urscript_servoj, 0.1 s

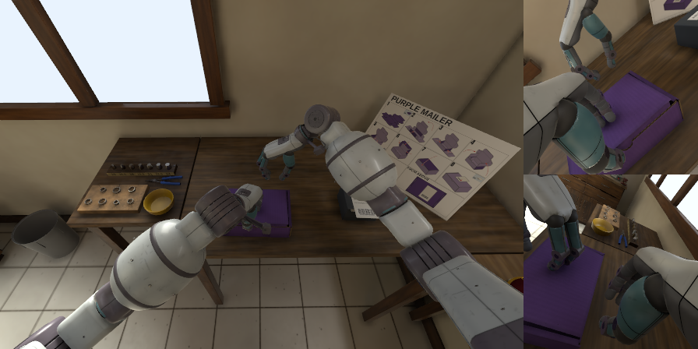R joints 48 24 -34 90 70 -85 -42, 662 -49 121, -10 4 -99, 18 98 2, 29, tips 22 35 152, 30 84 154, 6 85 154. L joints 25 29 -42 129 9 -84 38, 509 30 102, 5 -2 -100, -96 26 -5, 49, tips 21 -23 153, 30 -92 155, 6 -92 154. Torso joints 551. Base. Head 0 49. Camera 131 1 728, 66 0 -75, 0 -100 0
servoj([0.8375, 0.4156, -0.5961, 1.5664, 1.2287, -1.4770, -0.7246]) # right
rq_move(192) # right
set_thumb([0.022, 0.035, 0.152]) # right
set_index([0.030, 0.084, 0.154]) # right
set_middle([0.006, 0.085, 0.154]) # right
servoj([0.4436, 0.4995, -0.7348, 2.2485, 0.1566, -1.4724, 0.6606]) # left
rq_move(151) # left
set_thumb([0.021, -0.023, 0.153]) # left
set_index([0.030, -0.092, 0.155]) # left
set_middle([0.006, -0.092, 0.154]) # left
set_torso([0.551])
set_base([0.000, 0.000, 0.0000])
set_head([-0.0009, 0.8486])

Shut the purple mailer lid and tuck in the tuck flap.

servoj([0.6978, 0.5290, -0.4932, 1.7608, 1.2020, -1.3533, -0.6382]) # right
rq_move(176) # right
set_thumb([0.021, 0.029, 0.153]) # right
set_index([0.030, 0.087, 0.155]) # right
set_middle([0.006, 0.086, 0.154]) # right
servoj([0.4704, 0.4807, -0.7318, 2.2172, 0.2181, -1.5384, 0.6456]) # left
set_index([0.030, -0.090, 0.154]) # left
set_middle([0.006, -0.093, 0.154]) # left
